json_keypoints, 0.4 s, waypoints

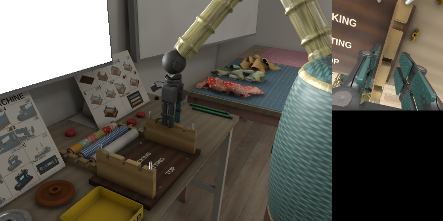R 607 -34 876, 1 -2 -100, 12 -99 2, 36. Base. Camera 19 851 1394, 52 -75 -41, -81 -58 4
{"arm": {"points": [606.0, -32.1, 996.0, 604.0, -6.5, 875.5, 610.4, -62.0, 876.5]}, "base": [0.0, 0.0, 0.000]}

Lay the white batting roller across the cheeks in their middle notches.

{"arm": {"points": [616.7, -1.0, 1020.2, 614.2, 18.1, 898.5, 636.1, -33.2, 902.8]}}
